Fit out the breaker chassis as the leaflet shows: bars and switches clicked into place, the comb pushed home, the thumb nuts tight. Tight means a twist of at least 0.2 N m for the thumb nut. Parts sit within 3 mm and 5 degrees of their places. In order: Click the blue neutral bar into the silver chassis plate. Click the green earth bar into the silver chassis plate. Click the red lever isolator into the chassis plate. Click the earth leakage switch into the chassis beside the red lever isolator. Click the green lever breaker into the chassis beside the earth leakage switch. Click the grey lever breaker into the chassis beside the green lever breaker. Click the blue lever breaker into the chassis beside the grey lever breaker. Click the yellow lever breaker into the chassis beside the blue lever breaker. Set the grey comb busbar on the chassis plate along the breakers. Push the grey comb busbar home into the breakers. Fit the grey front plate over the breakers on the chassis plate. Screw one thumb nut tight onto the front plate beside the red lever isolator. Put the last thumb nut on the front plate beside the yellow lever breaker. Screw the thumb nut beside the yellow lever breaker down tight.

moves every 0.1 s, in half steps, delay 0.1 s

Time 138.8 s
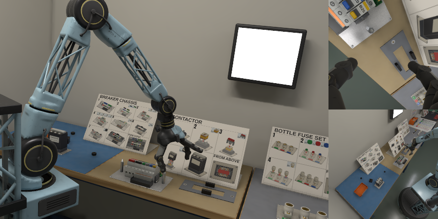C513 R525636583528595515584468544106t500434676i530625657m500563678r470622659e433490531

R500500500529596516500
R499500502527596514500
R500498500527596514500
R500498500529596514500
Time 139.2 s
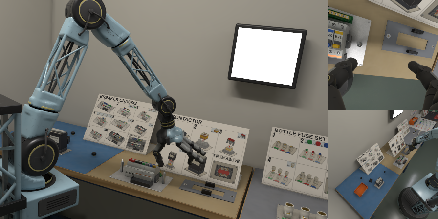C513 R525636583528595515594477474106t500434676i530625657m500563678r470622659e430490536

R500500500529598516500
R500500500529600516500
R499500502531602517500
R500500500531602515500
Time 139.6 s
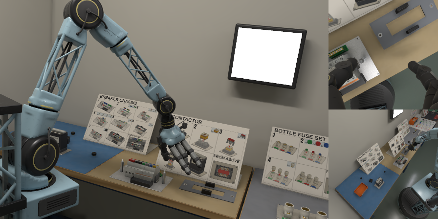C513 R525636583528595514554497416106t500434676i530625657m500563678r470622659e427491541

R515502500526580509500
R534506503516546500500
R561514506509526496500
R582520510507524498500
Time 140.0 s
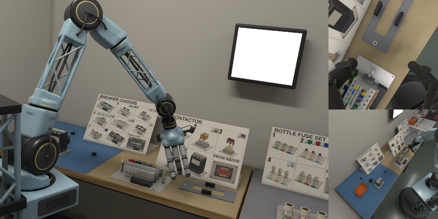C513 R529637583531594516507514401106t500434676i530625657m500563678r470622659e427492546

R594526511502528501500
R594530511497528503500
R589534514490528506500e554568591
R585536515486528507500e556574586
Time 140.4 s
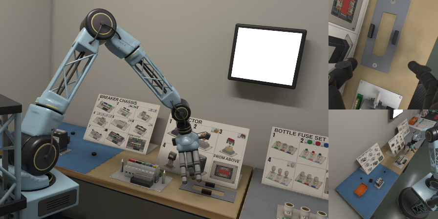C513 R548643585531594510487514402106t500434676i530625657m500563678r470622659e437501559

R575534512484526506500e552574576
R562528509484522506500e542570567
R546520506486516505500
R532514505489512501500
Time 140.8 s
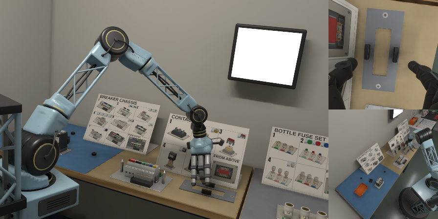C513 R563649587526596494470502405106t500434676i530625657m500563678r470622659e448516575

R518510503494506500500
hold
hold
hold
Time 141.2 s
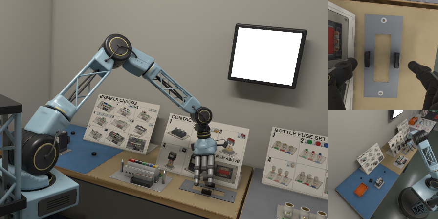C513 R566651587525596489466498406106t500434676i530625657m500563678r470622659e451523581

hold
hold
R502528501500502500500
R504554501
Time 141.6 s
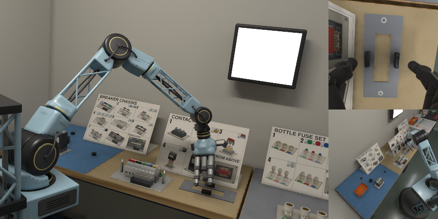C513 R566651587525596489466498406106t500434676i530625657m500563678r470622659e451523581

R504564501
R502546501
R498522499
hold
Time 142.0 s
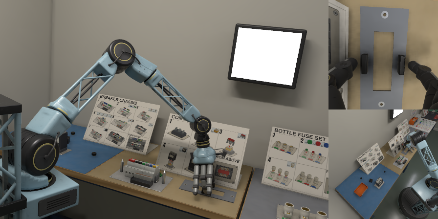C513 R566662588525596489465498406106t500434676i530625657m500563678r470622659e455528584

R500500500
hold
Rt500503500m500498500r500502498
R501504498t500506500m500495500
R501506498501498498500t500509500m500492500
